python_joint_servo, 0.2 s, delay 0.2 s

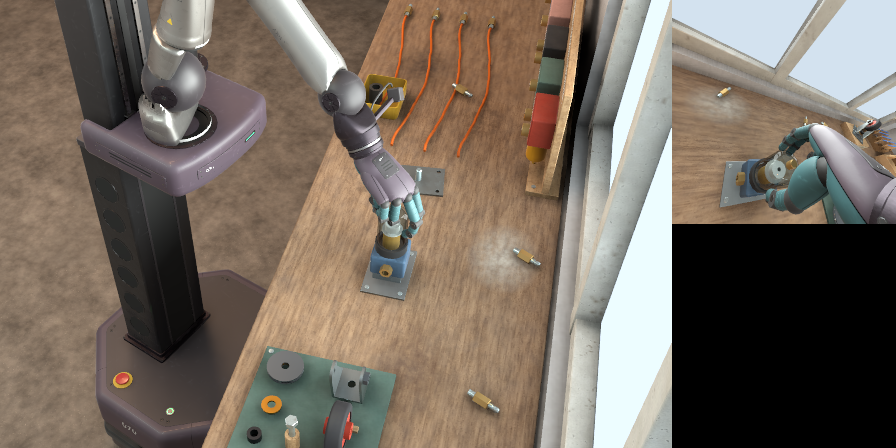R joints -24 16 -23 116 -6 14 19, 529 15 138, -1 1 -100, 98 -18 -1, 57, tips 15 11 125, 24 83 126, 7 83 126, -10 41 66, -21 39 60. Torso joints 682. Base. Camera 1037 -911 1179, -39 58 -71, 82 57 1
arm.servo_j([-0.411, 0.284, -0.406, 2.021, -0.110, 0.237, 0.337])
arm.gripper.move(0.057)
arm.move_thumb(0.015, 0.011, 0.125)
arm.move_index(0.024, 0.083, 0.126)
arm.move_middle(0.007, 0.083, 0.126)
arm.move_ring(-0.010, 0.041, 0.066)
arm.move_little(-0.021, 0.039, 0.060)
torso.move(0.682)
base.move(0.000, 0.000, 0.000)

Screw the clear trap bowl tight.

arm.servo_j([0.283, 0.289, 0.238, 1.995, 0.436, 0.278, -0.692])
arm.move_middle(0.007, 0.084, 0.126)
arm.move_ring(-0.010, 0.041, 0.065)
